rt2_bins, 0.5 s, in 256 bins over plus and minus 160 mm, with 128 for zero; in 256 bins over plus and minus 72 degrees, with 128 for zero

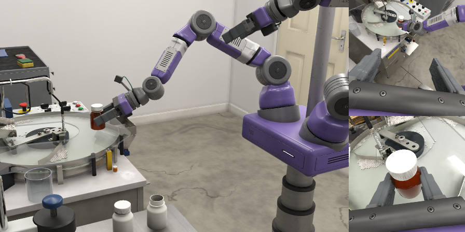R 678 -310 1023, 86 -23 -46, -26 -97 0, 48. L 375 66 1356, 45 -69 -57, -85 -53 -2, 94. Camera 1091 1114 1565, -42 -84 -34, -90 44 1

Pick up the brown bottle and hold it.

0 118 138 149 124 127 132 142 145 116 109 177 91 74 109
